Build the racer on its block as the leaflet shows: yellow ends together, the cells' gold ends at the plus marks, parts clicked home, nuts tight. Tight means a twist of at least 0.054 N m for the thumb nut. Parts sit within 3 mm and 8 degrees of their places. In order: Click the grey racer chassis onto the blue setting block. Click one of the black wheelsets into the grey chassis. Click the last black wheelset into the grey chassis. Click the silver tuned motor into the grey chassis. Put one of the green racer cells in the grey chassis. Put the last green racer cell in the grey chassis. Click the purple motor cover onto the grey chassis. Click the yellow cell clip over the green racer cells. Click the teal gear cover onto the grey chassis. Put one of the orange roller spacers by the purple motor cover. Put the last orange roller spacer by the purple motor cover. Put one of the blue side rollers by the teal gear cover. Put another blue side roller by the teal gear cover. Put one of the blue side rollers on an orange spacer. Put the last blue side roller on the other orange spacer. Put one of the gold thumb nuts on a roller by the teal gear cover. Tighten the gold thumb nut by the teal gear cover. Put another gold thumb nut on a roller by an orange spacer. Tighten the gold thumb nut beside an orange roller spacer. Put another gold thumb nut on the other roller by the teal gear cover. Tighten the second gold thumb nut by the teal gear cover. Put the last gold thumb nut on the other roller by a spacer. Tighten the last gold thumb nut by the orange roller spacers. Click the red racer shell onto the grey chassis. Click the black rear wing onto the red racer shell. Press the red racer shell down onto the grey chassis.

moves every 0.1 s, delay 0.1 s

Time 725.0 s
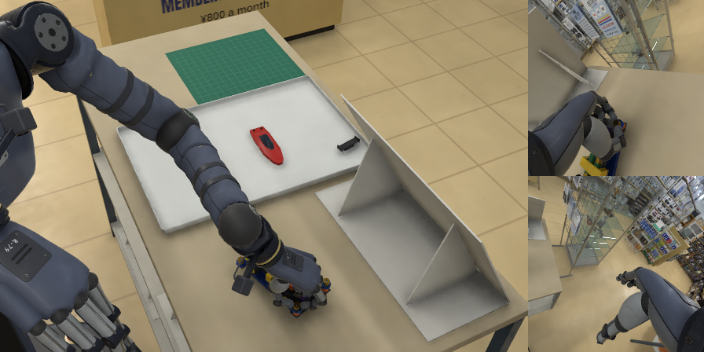C545 R453633337500600500590500457096t515488623i521606624m504606625r487607622l472604602e377615294 L516739413500600500401500512002t519466606i519443607m506456569r490459563l479459556e457699489

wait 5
Li501508496
hold
hold
Lt501495498i500505497
Lt500499499i499499498
Lt500502500i500495500
Lt500503500i500496500
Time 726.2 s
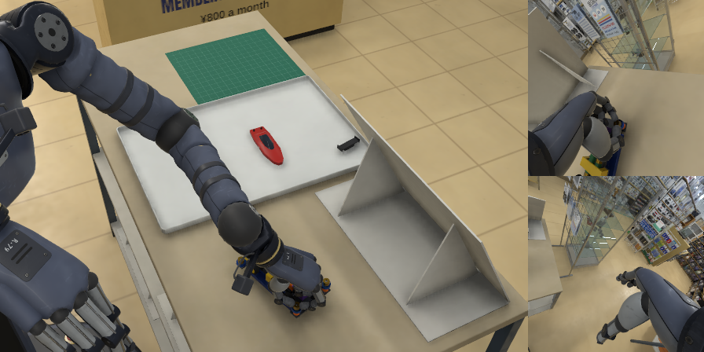C545 R453633337500600500590500457096t515488623i521606624m504606625r487607622l472604602e377615294 L516739413500600500401500512002t517466606i519442608m506456569r490459563l479459556e457699489

hold
Lt500501500
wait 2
Lt500501500i499499500m500500502r500500501l500500501
Li498498500m500500505r500500502l500502503
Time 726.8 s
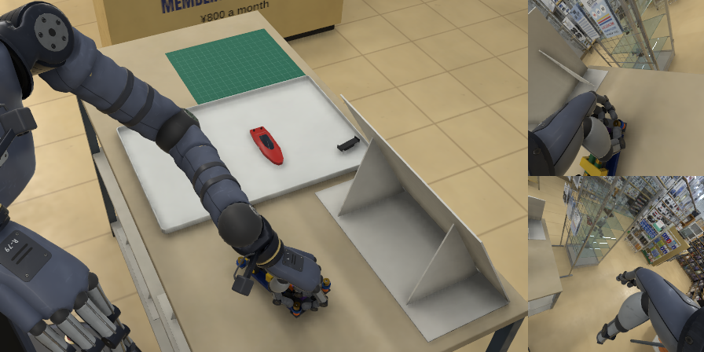C545 R453633337500600500590500457096t515488623i521606624m504606625r487607622l472604602e377615294 L516739413500600500401500512006t517469606i519439608m506456570r490459563l479459556e457699489

hold
Lt500499501i499500500r500500502l500501503
L499500499t500499500r500501501
L499500499500500499500t500495500i500505500r500501501
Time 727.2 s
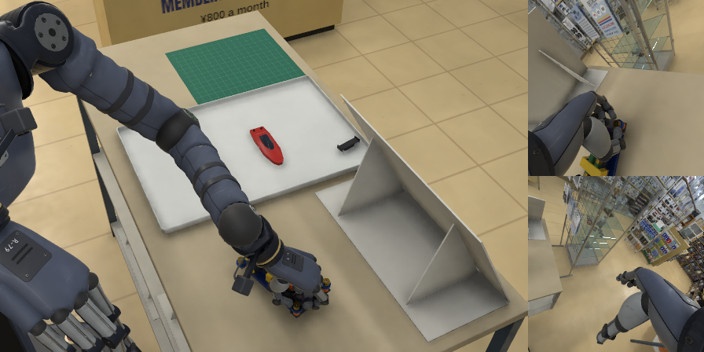C545 R453633337500600500590500457096t515488623i521606624m504606625r487607622l472604602e377615294 L516739413500600500401500512007t517469607i518437608m506456574r490459565l478461559e457699489

Li501505500
Lt500496500i501506500
Lt500502500i501506500
Lt501497498i501505497m500500499l501500499
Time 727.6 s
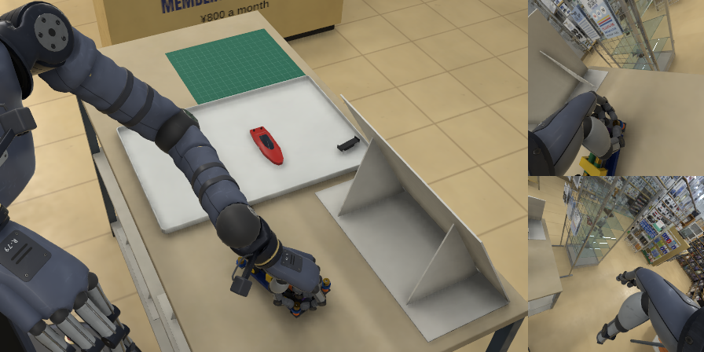C545 R453633337500600500590500457096t515488623i521606624m504606625r487607622l472604602e377615294 L516739412501600500401501512003t517467607i518441610m506456574r490460566l478461560e457699489

Lt501491494i502510492m500500497r500500497l501500497
L499500500t502485491i503514489
Lm500500497r500500497l501500497
Lt502485492i503516490m500500497r500500497l501500497
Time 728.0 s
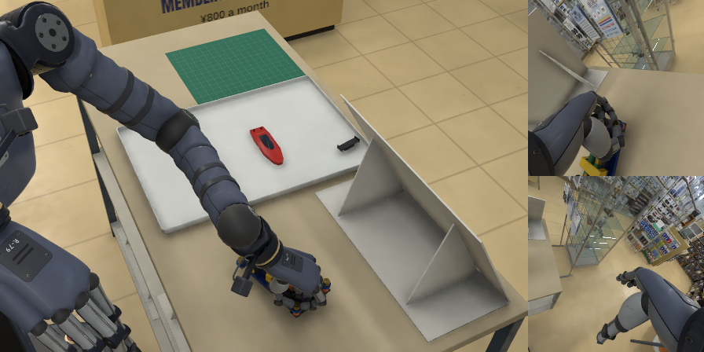C545 R453633337500600500590500457096t515488623i521606624m504606625r487607622l472604602e377615294 L516740413501600500401501512002t518466606i518442608m506456571r490460563l479461557e457699489

Lm500500497
L499499500500502500500m500500497r500500497l500500498
L499499500500507501500m500500497r500499497l500500498
L500499499500513501500
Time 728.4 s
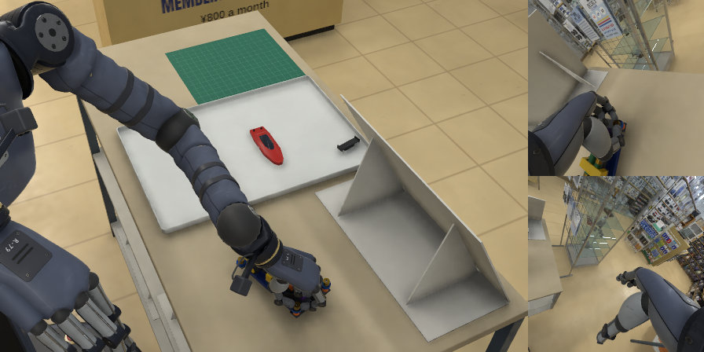C545 R453633337500600500590500457096t515488623i521606624m504606625r487607622l472604602e377615294 L516739413501600500401501517002t518466606i519442609m506456567r490460559l479461554e457699490

L500499499500518500500m500500497r500499498l500499498
L499499500500520500500
L500499500500517500500
L500500500500511500500m500499498r500499499l500499499
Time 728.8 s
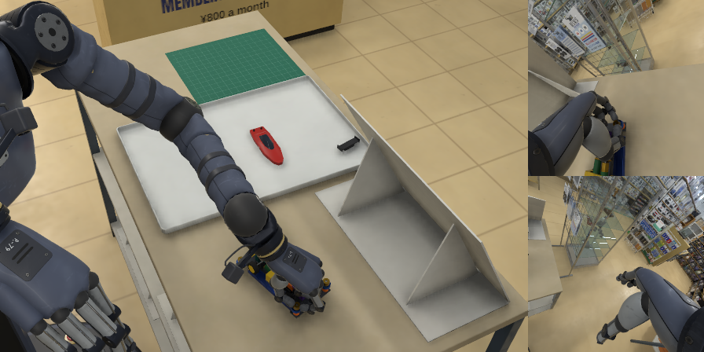C545 R453633337500600500590500457096t515488623i521606624m504606625r487607622l472604602e377615294 L516739412501600500409501542002t519466606i519442609m506456564r490459557l479460552e459696496

hold
Lt500487493i502515490r499499499l500499499
Lt499489495i501513492r499499499l500499499
Lt499488494i502514491
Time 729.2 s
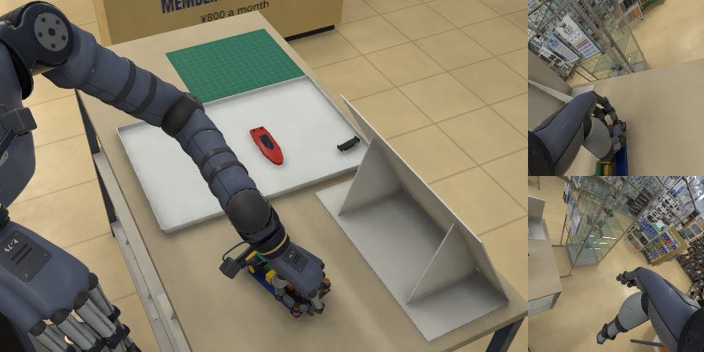C545 R453633337500600500590500457096t515488623i521606624m504606625r487607622l472604602e377615294 L516739412501600500411501545002t519466606i518441609m506455563r490458556l478459551e459695497

Lt500492496i502509495
Lt500499499i501502499l500501500
Lt500501500i500499500r500501501
Lt500503500i500497500
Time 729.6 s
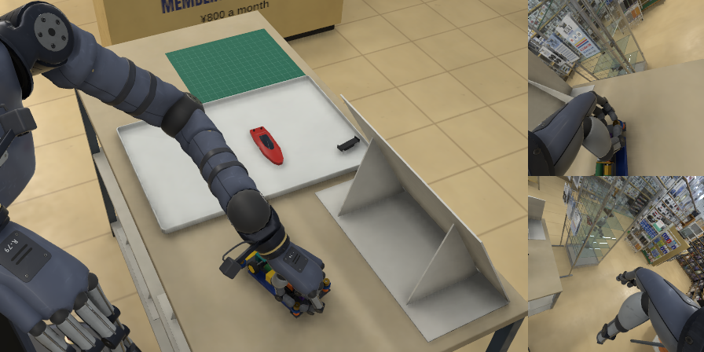C545 R453633337500600500590500457096t515488623i521606624m504606625r487607622l472604602e377615294 L516739412501600500411501545003t519466606i518441609m506455563r490458556l478459551e459695497

Lt500504500i500496500
L500499500t500503500
Lt499500500i500498499m500501504r500500502l501500501
Lm500500506r500501506l501501505
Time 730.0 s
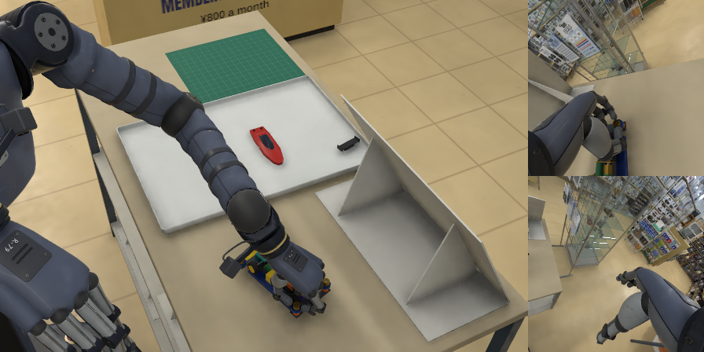C545 R453633337500600500590500457096t515488623i521606624m504606625r487607622l472604602e377615294 L516739413501600500411500545008t519470606i518437609m506455564r490459557l478459551e459695497

Lm500500506l501501504
Li499500500m500500506r500501503
Lt499500500m500501505r500500502l501502503
Lm500501504r500500502
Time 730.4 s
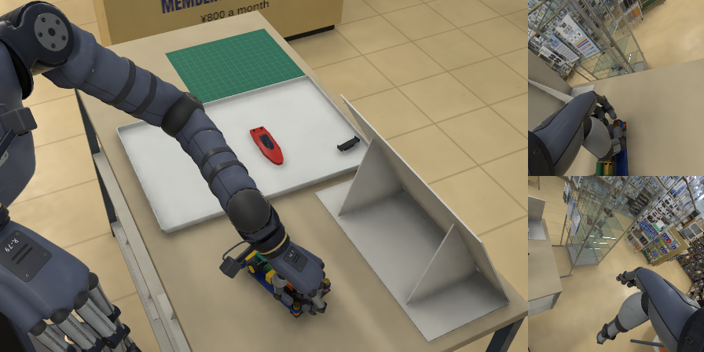C545 R453633337500600500590500457096t515488623i521606624m504606625r487607622l472604602e377615294 L516739413501600500411501545007t518469606i518437608m506456572r490460562l479461556e459695497

Lm500500502
L500500500500498500500r500500502l500500501
L499500500500492500500m500500501r500500502l500499501
L499500500500485500500
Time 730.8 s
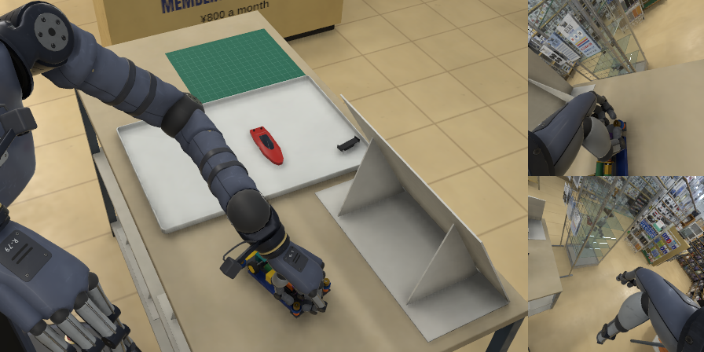C545 R453633337500600500590500457096t515488623i521606624m504606625r487607622l472604602e377615294 L516739413501600500409500541007t517469606i518437608m506457574r490460565l479462558e459696496

L499500500500477500500l500499501e496509483
L499500500500471500500
L499500500500468500500l500500501
L499501500500471500500
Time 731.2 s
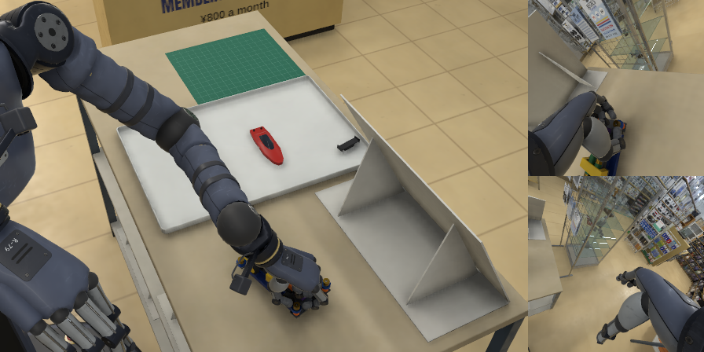C545 R453633337500600500590500457096t515488623i521606624m504606625r487607622l472604602e377614294 L516739413500600500400500502007t517469606i518437608m506457574r490460566l478461559e456700486

L499501500501477500500
L499500500501485500500t500495500i501506500
L499500500500493500500
L500500500i501506499
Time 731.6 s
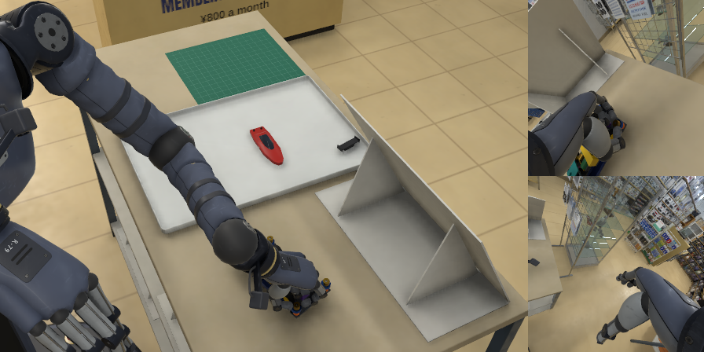C545 R453633336500600500590500457096t515488623i521606624m504606625r487607622l472604602e377614294 L515739412500600500402500478002t517466607i518441609m506457574r490460566l478461560e455703479

Lt500501499i500502498
Lt501495497i501507496m500500498r500500498l501499499
Lt501489493i502512493m500500497r500500497l501500497
Lt502486492i503513492m500500497l501500497
Lm500500497r500500497l501500497
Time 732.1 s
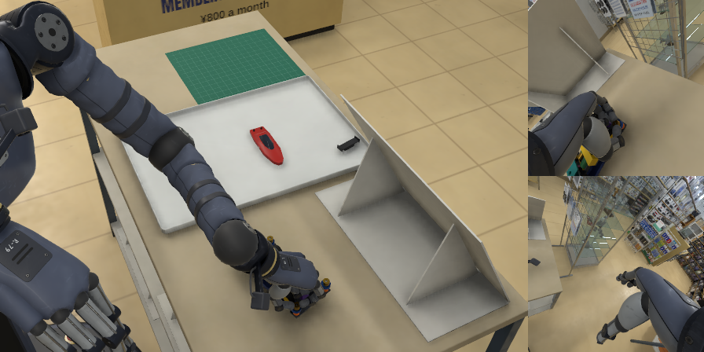C545 R453633337500600500590500457096t515488623i521606624m504606625r487607622l472604602e377615294 L515739413500600500402500478001t518465606i518442607m506457571r490460564l479461557e455703479

L500499500500502500500t502485492i503514492m500500497r500500497l501500497
L500499500500508500500m500500497
L500500500500516500500m500500497r500500497l500500498
L500500500500524500500e506491525
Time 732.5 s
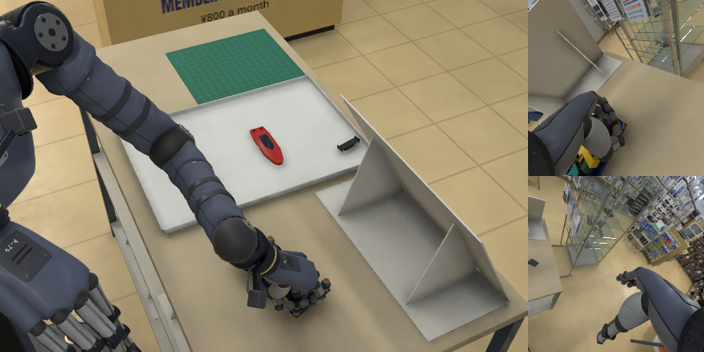C545 R453633337500600500590500457096t515488623i521606624m504606625r487607622l472604602e377615294 L515739413501600500401501490001t519465606i518442608m506457568r490460560l479461554e455702483

L501500500500529500500i503515491m500500497r500499497l500499498
L501500499500531500500
L500500499500529500500
L500500499500523501500t499488493i502513492m500499498r500499498l500499499
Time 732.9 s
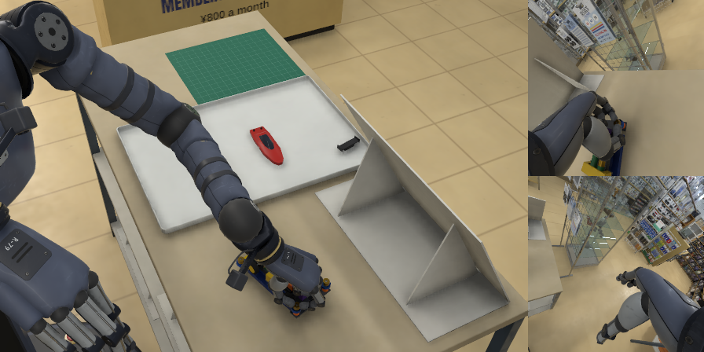C545 R453633337500600500591500457096t515488623i521606624m504606625r487607622l472604602e377614294 L516739413501600500405501533000t520465606i519442608m506457565r490459558l479460552e458697494

L500500499499515501500
L500500499499507500500t499486492i502515490
Li499514491m500499499r499498499l500499499
hold
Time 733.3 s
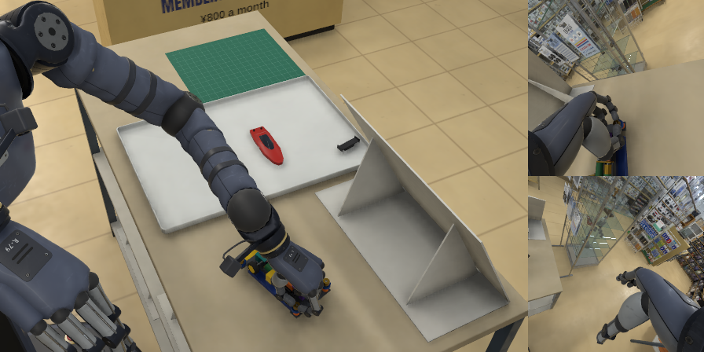C545 R453633337500600500590500457096t515488623i521606624m504606625r487607622l472604602e377615294 L516739412500600499411501546001t517465606i519442609m506455563r490458556l478459551e459695497

Li503515490
Lt502491495i502510494
Lt501498499i501503499r500501500
Lt500501500i500499500
Lt500503500i500497500
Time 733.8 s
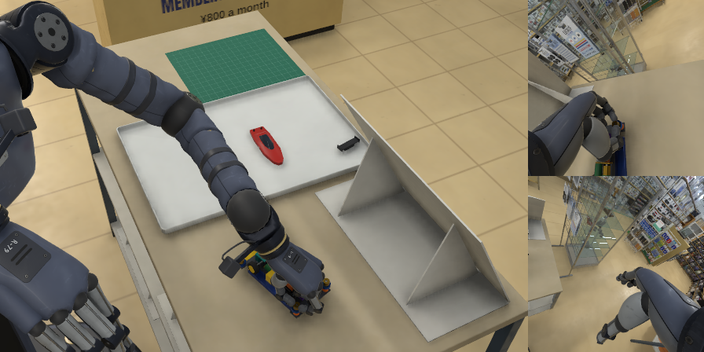C545 R453633336500600500590500457096t515488623i521606624m504606625r487607622l472604602e377614294 L516739412500600499411501546002t517465606i519442609m506455563r490458556l478458551e459695497

Lt499504500i499496500
hold
Lt500501500
Lt501499500i500498499m500501505r500502503l500501501
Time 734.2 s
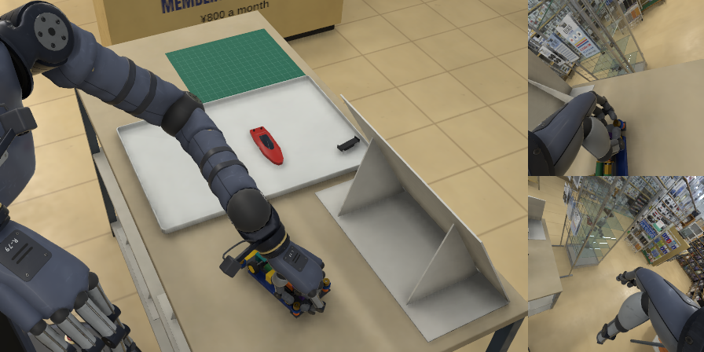C545 R453633337500600500591500457096t515488623i521606624m504606625r487607622l472604602e377614294 L516739413500600500411501545008t516469606i518438609m506455563r490458556l478458551e459695497

Li500499499m500502507r500501506l501502505
Lm500502507r500501505l500502504
Lm500500506r500500503l501501506
Lm500500505r500500502
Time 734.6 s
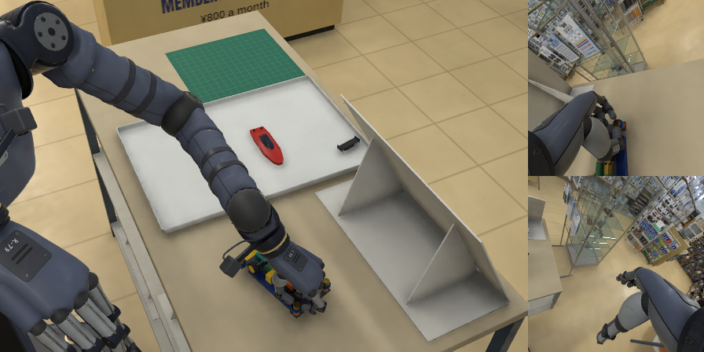C545 R453633337500600500590500457096t515488623i521606624m504606625r487607622l472604602e377614294 L516739413500600500411501545006t517468606i518437608m506457570r490459561l478460555e459695497

Lm500500502r500500502l501500504
Lm500500502r500500502l500500502
Lr500500502e492509494
Lt501501501r500500502e484518489
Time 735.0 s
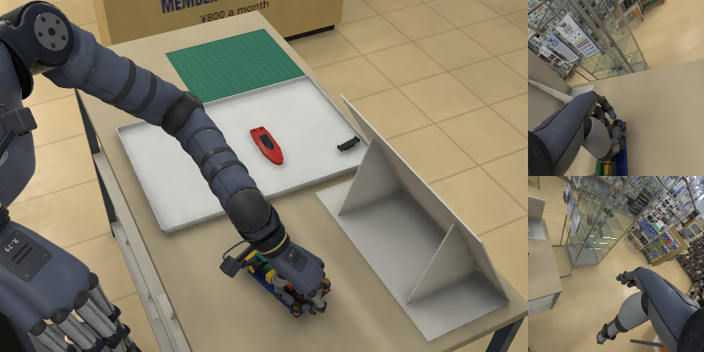C545 R453633337500600500590500457096t515488623i521606624m504606625r487607622l472604602e377614294 L516739413501600500411501545006t517468606i518437608m507457574r490460564l479461559e458696496

Lr500500502e480521485
L499500499e480520483
Le480519481
Le483515484
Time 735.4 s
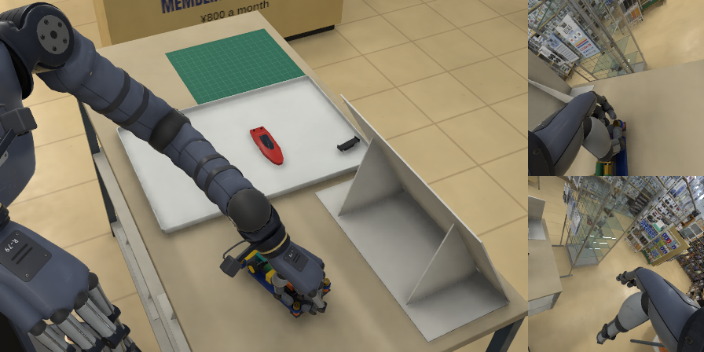C545 R453633337500600500590500457096t515488623i521606624m504606625r487607622l472604602e377615294 L516739412500600499411500545007t518469607i518437608m507457574r490460566l478461559e449705489

L500500501
hold
hold
hold
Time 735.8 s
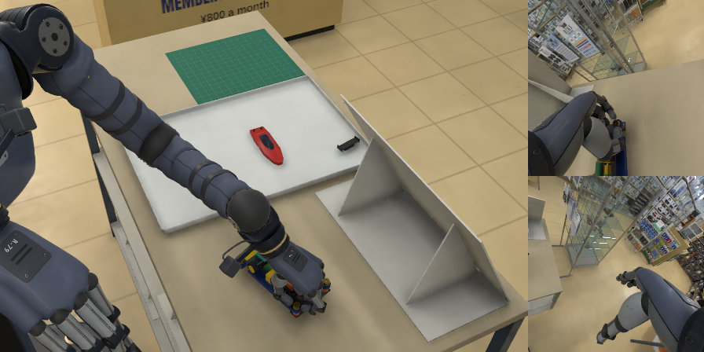C545 R453633337500600500590500457096t515488623i521606624m504606625r487607622l472604602e377615294 L516739412500600500411501545007t518469607i518437608m507457574r490460566l478461559e447707488

hold
L500491503
L499483509500499500500t500504500i500496500
L497484525500495500500t499512500i499488500
L495490542500491500500t497514502i498485500
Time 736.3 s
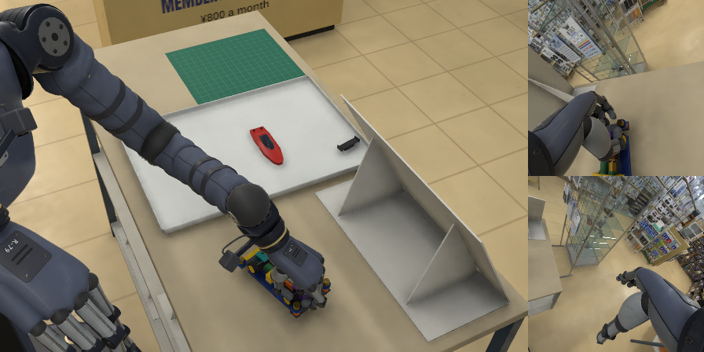C545 R453633336500600500590500457096t515488623i521606624m504606625r487607622l472604602e377615294 L516735415501600499410501544010t518471607i518435608m506457574r490460566l478461559e447706491

L494495552500489500500t497511502
L494497555500489501500t499505500
L494498555501489501500
L494498555501488500500
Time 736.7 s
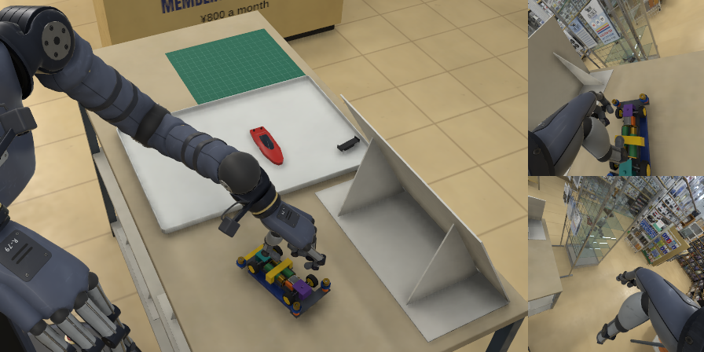C545 R453633337500600500591500457096t515488623i521606624m504606625r487607622l472604602e377615294 L513732438500600499404501529030t515484608i516422608m506457574r490460566l478461559e438704507

L493499555500488500500
L493500555500488500500
L494501555501488500500
L494503555501489500500
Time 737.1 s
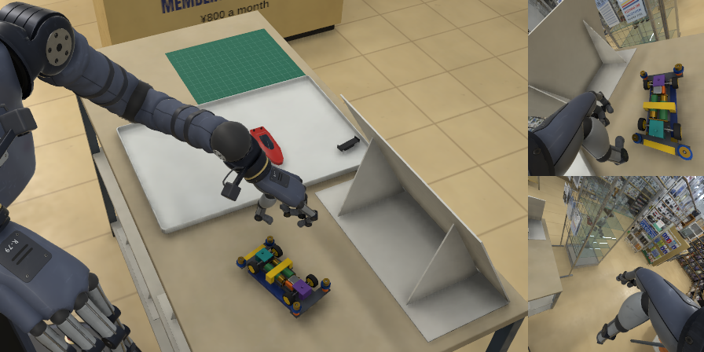C545 R453633337500600500590500457096t515488623i521606624m504606625r487607622l472604602e377615294 L511732459501600499401501514030t516484607i516421608m506457574r490460566l478461559e430701518

L494504555500489501500
L494505555500488501500
L494506555501488500500
L494506555501488500500
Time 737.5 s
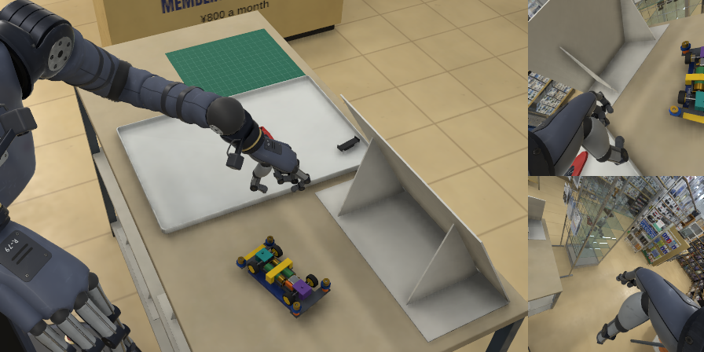C545 R453633337500600500590500457096t515488623i521606624m504606625r487607622l472604602e377615294 L508734486500600499400500494030t516484607i516421608m506457574r490460566l478461559e415695531

L493506554500488500500
L493507554500489500500
L493508555501489500500
L494509554501488500500
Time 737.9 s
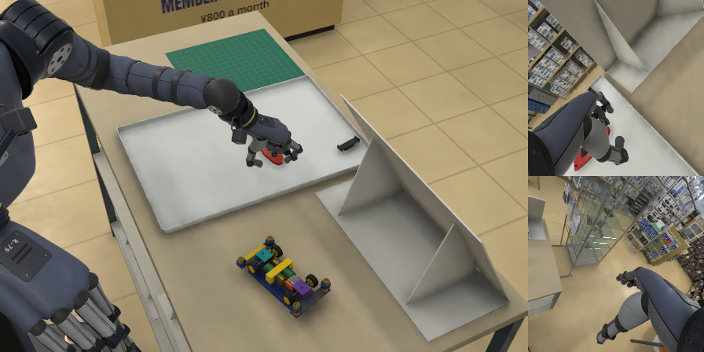C545 R453633337500600500590500457096t515488623i521606624m504606625r487607622l472604602e377615294 L505736506500600499402500479030t516484607i516421608m506457574r490460566l478461559e407692534

L494508552501489500500
L494508549501490500500
L496506538500492500500
L497504526500494500500
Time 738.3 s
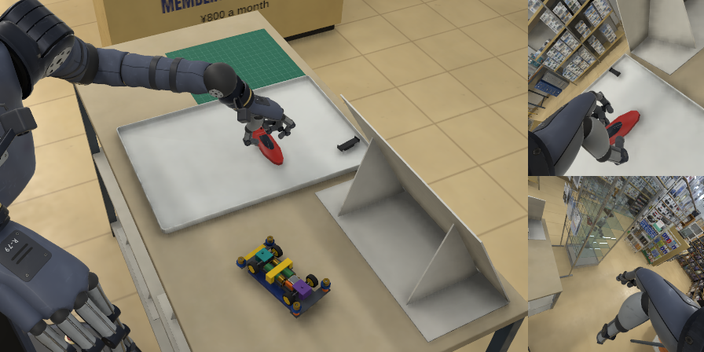C545 R453633337500600500590500457096t515488623i521606624m504606625r487607622l472604602e377615294 L503740529500600500407500464030t516484607i516421608m506457574r490460566l478461559e400690535

L499502514
hold
hold
hold
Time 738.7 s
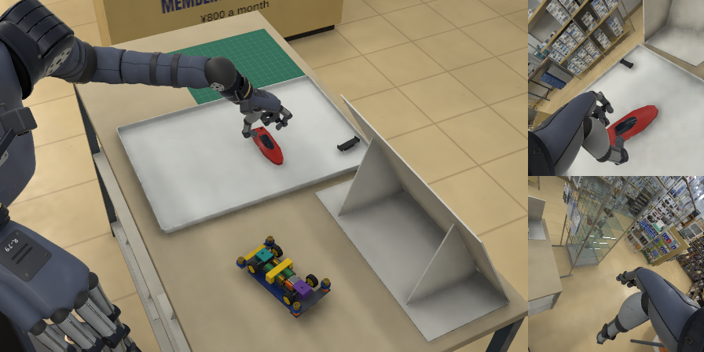C545 R453633337500600500590500457096t515488623i521606624m504606625r487607622l472604602e377615294 L502741536500600500409500459030t516484607i516421608m506457574r490460566l478461559e399690536

L500506499
L500513499
L500515499
L500514500
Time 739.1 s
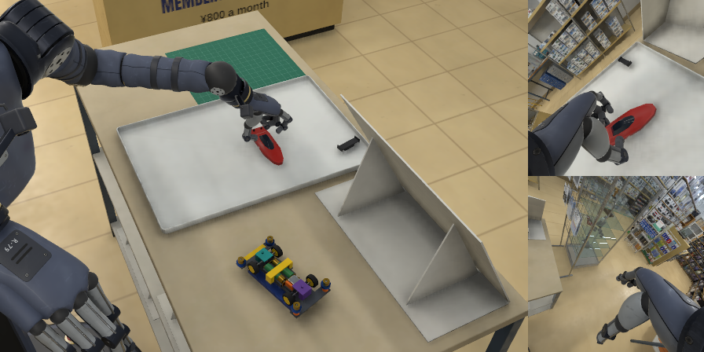C545 R453633337500600500590500457096t515488623i521606624m504606625r487607622l472604602e377615294 L502745536500600500409500459030t516484607i516421608m506457574r490460566l478461559e400691534

L499513500
L499511499
L500506500
hold
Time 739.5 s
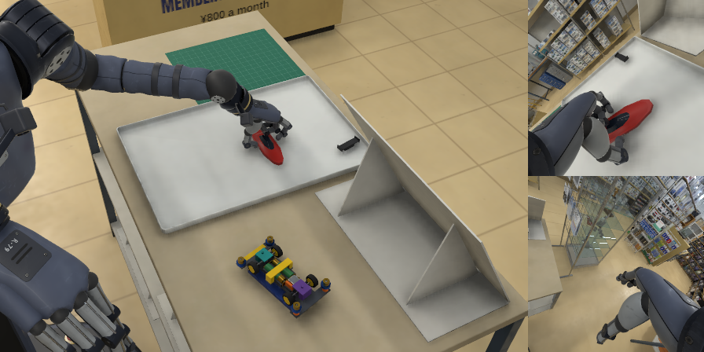C545 R453633337500600500590500457096t515488623i521606624m504606625r487607622l472604602e377614294 L502749536501600500409501459030t516484607i516421608m507457573r490460566l478461559e400693533

hold
Lt501498499i501504500
Lt501496499i501505500
hold
Lt500499500i501505500
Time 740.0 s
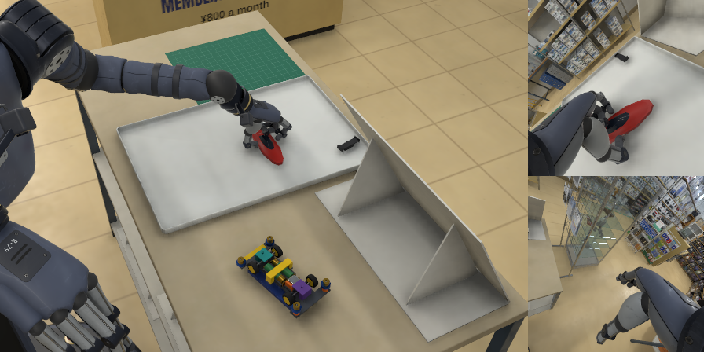C545 R453633337500600500590500457096t515488623i521606624m504606625r487607622l472604602e377615294 L502749536501600500409501459026t516482607i517425608m507457573r490460566l478461559e400693533

Li500505500
Li500503500
Lt500497499i500502499m500500501
Lt500495499i501503498m500500499r500500498l501500498
Lm500500497r500500497
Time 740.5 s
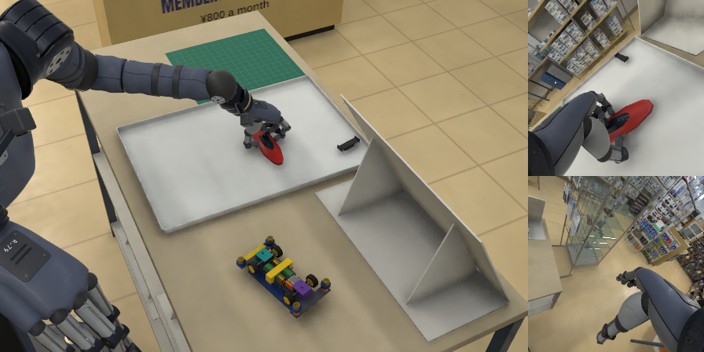C545 R453633337500600500590500457096t515488623i521606624m504606625r487607622l472604602e377615294 L502749536501600500409501459024t516482607i517428608m507457573r490460566l478461559e400693533

L500503500l501500497
Lm500500497r500500497
Li500505499m500500497r500500497l500500498
hold
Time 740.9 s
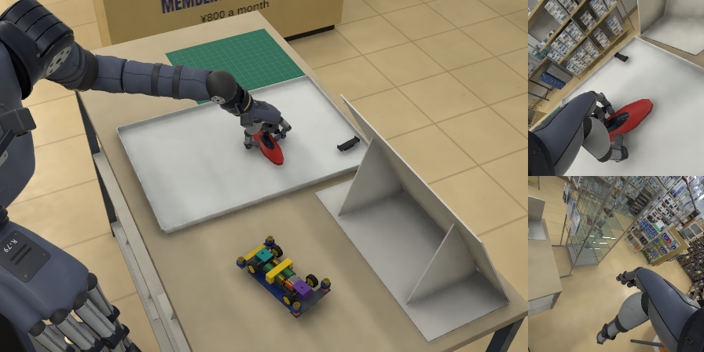C545 R453633336500600500590500457096t515488623i521606624m504606625r487607622l472604602e377615294 L502749536500600500409500459024t516481607i517427607m507457569r490460562l479460556e400693533

Lm500499498r500499498l500499498
hold
Lt500495499i501506499m500499498r500499498l500499498
hold
Li501507499m500500497r500499498l500499498
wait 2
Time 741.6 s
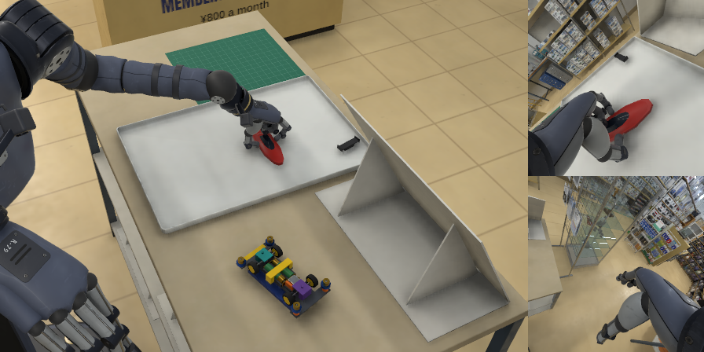C545 R453633336500600500590500457096t515488623i521606624m504606625r487607622l472604602e377615294 L502749536501600500409501459025t516481607i517427607m507456564r490458558l478459552e400693533

L499498501i501507498m500499499r499499498l500500499
L499493501e500495504
L500482500e500492507
L501475497500501500500e500490509
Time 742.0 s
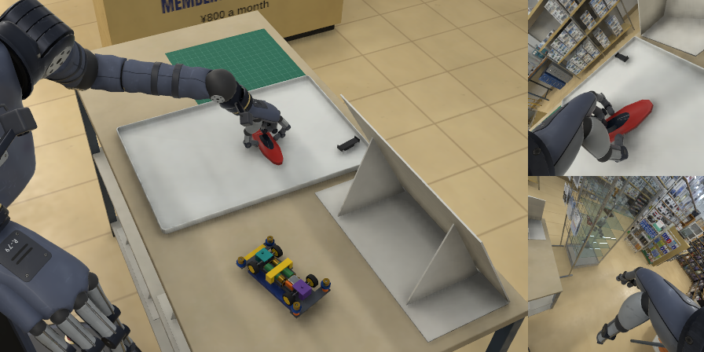C545 R453633337500600500590500457096t515488623i521606624m504606625r487607622l472604602e377614294 L502747536500600500409500459025t516481607i517427608m507455563r490457556l478458551e399691535

L501475486500510500500
L502478475500519500500
L502484466500526500500
L503488462500530500500
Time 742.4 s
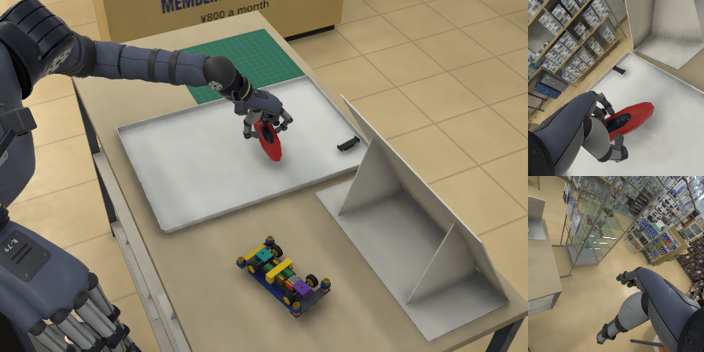C545 R453633337500600500590500457096t515488623i521606624m504606625r487607622l472604602e377615294 L503737529500600500403501477025t516481607i517427608m507455563r489457556l478458551e400684540

L504491460500532500500
L504491459500532500500
L503491459499532500500
L503491459499532500500
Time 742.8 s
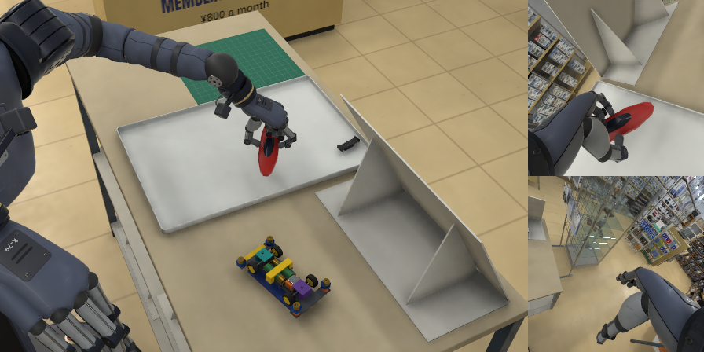C545 R453633337500600500590500457096t515488623i521606624m504606625r487607622l472604602e377615294 L504733511501600501403500523025t516481607i517427608m507455563r489457556l478458551e408674547

L504492459499532500500
L504493459499532500500
L504495459499532500500
L504496459500531500500
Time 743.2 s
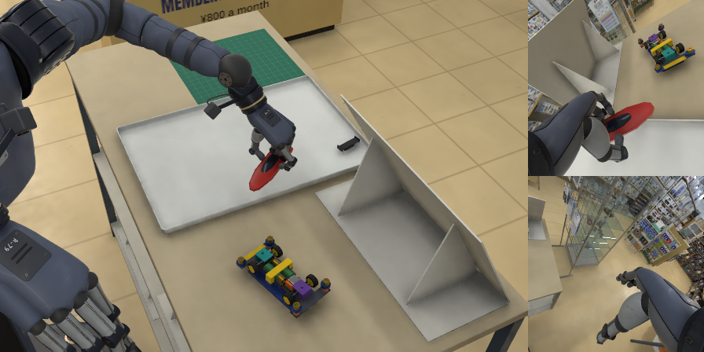C545 R453633337500600500590500457096t515488623i521606624m504606625r487607622l472604602e377615294 L505730493500600500425500566025t516481607i517427608m507455563r489457556l478458551e423664549

L504496463500529500500
L503497468499526500500
L503498469499525500500e524517484
L503498466499526500500e522533477
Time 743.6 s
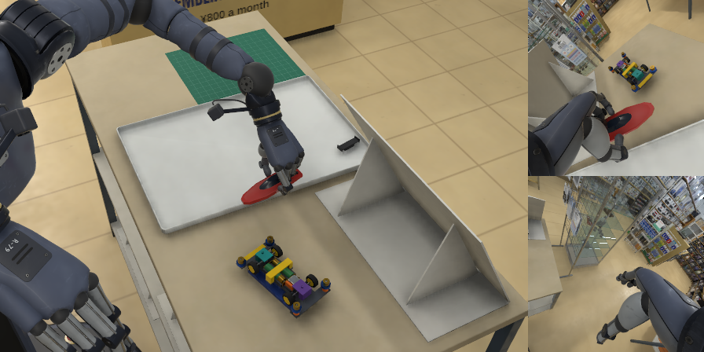C545 R453633337500600500590500457096t515488623i521606624m504606625r487607622l472604602e377614294 L507729478500600500458500591025t516481607i517427608m507455563r489457556l478458551e438663545

L504499463499528500500e525537470
L504500461500530500500
L504500459500532500500
L504499458500532500500
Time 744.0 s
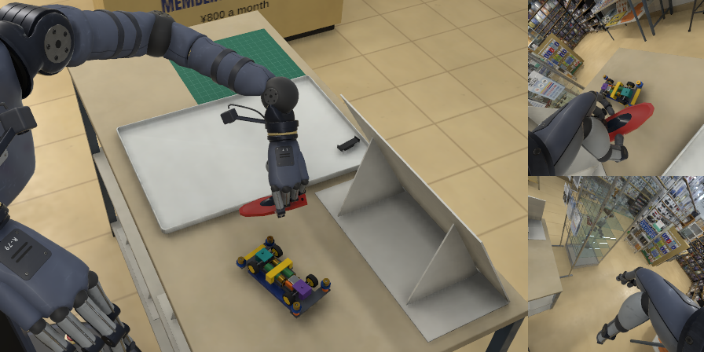C545 R453633337500600500590500457096t515488623i521606624m504606625r487607622l472604602e377614294 L508729462500600500500500600025t516481607i517427608m507455563r489457556l478458551e450677530

L503499458500531500500
L503500459500531500500
L503501461500531500500t501494498
L503501464500528500500
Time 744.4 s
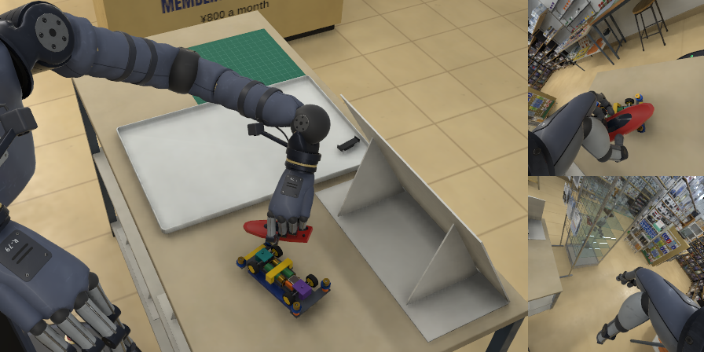C545 R453633337500600500590500457096t515488623i521606624m504606625r487607622l472604602e377614294 L509729444500600500546500589025t516481607i517427608m507455563r489457556l478458551e464683509

L503501469500524500500
L502501477500518500500
L501500486500511500500
L500500494
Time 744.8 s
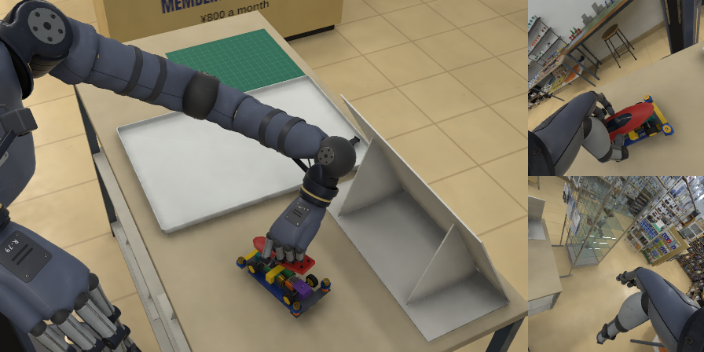C545 R453633336500600500590500457096t515488623i521606624m504606625r487607622l472604602e377614294 L510729432499600500572501569025t517481607i517427608m507455563r489457556l478458551e471683494

L500500499500501499500
hold
hold
L500502500501500502500
